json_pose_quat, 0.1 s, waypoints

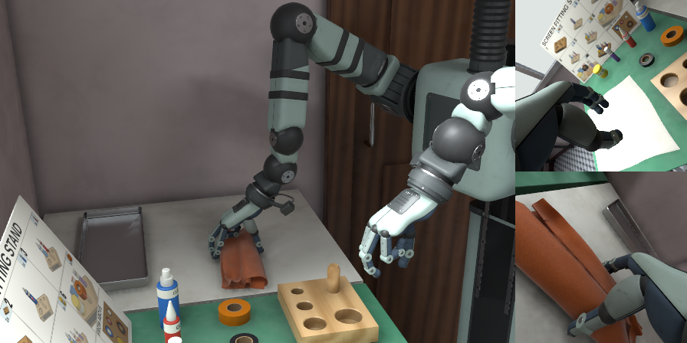R 469 -256 13, 0 -1 -100, 93 -37 0, 81, tips 12 -10 103, 20 88 105, 6 89 105, -8 34 55. L 466 196 190, 0 1 -100, -99 17 0, 36, tips 13 -15 104, 20 -64 106, 6 -64 105, -8 -34 55. Base. Camera 1041 789 639, -48 -80 -35, -85 52 -2
{"right": {"position": [0.469, -0.256, 0.013], "rotation": [0.006, 0.827, 0.562, -0.005], "gripper": 0.081, "thumb": [0.012, -0.010, 0.103], "index": [0.020, 0.088, 0.105], "middle": [0.006, 0.089, 0.105], "ring": [-0.008, 0.034, 0.055]}, "left": {"position": [0.466, 0.196, 0.190], "rotation": [0.001, -0.645, 0.764, 0.004], "gripper": 0.036, "thumb": [0.013, -0.015, 0.104], "index": [0.020, -0.064, 0.106], "middle": [0.006, -0.064, 0.105], "ring": [-0.008, -0.034, 0.055]}, "base": [0.000, 0.000, 0.000]}

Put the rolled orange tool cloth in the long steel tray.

{"right": {"position": [0.469, -0.256, 0.014], "rotation": [0.006, 0.826, 0.563, -0.002], "gripper": 0.077, "thumb": [0.012, -0.002, 0.104], "index": [0.020, 0.085, 0.105], "middle": [0.006, 0.085, 0.105], "ring": [-0.008, 0.034, 0.056]}, "left": {"position": [0.466, 0.196, 0.189], "rotation": [0.004, -0.645, 0.764, 0.004], "middle": [0.005, -0.064, 0.105]}}
